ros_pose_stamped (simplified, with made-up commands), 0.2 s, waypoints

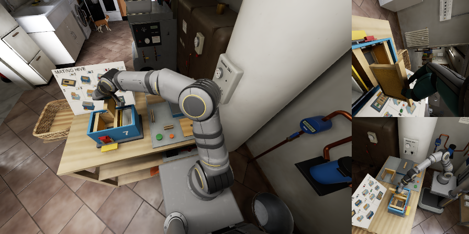R 498 374 263, 58 0 -82, 0 100 0, 6, tips 13 25 104, 13 51 106, 5 37 54. Base. Camera 10 142 694, 56 -14 -82, -24 -97 0
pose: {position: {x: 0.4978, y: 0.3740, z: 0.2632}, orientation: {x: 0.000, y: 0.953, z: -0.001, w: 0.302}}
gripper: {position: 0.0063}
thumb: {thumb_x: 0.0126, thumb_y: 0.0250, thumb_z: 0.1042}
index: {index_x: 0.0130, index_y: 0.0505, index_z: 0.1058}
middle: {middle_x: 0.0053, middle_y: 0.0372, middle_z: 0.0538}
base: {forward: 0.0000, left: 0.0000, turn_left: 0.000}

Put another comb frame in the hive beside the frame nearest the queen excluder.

pose: {position: {x: 0.4687, y: 0.4090, z: 0.2575}, orientation: {x: -0.001, y: 0.953, z: 0.000, w: 0.302}}
gripper: {position: 0.0000}
thumb: {thumb_x: 0.0136, thumb_y: 0.0374, thumb_z: 0.1005}
index: {index_x: 0.0147, index_y: 0.0391, index_z: 0.1021}
middle: {middle_x: 0.0053, middle_y: 0.0372, middle_z: 0.0536}
